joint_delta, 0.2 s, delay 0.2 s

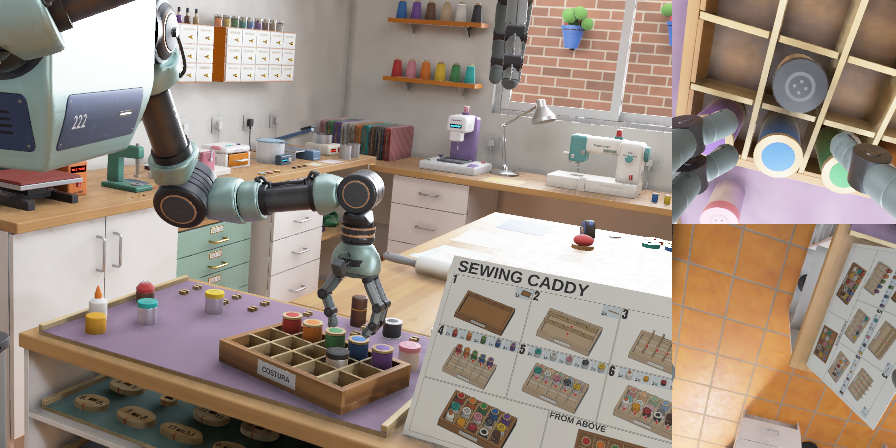R joints 107 -22 8 7 -114 -66, 624 3 1413, 0 0 -100, 0 100 0, 126, tips 0 -75 146, 12 74 147, -12 74 147. L joints 1 30 103 31 -101 -13, 422 376 957, 1 -1 -100, -94 33 -1, 54, tips 0 36 145, 12 -35 146, -12 -35 147. Torso joints 882. Base. Camera 581 -1020 1436, -14 97 -21, 98 16 7

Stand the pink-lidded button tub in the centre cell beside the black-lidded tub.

R504500493501503499500t500500500i500500500m500500500 L597511355502523251501t500501500i500499500m500499500 B500500500
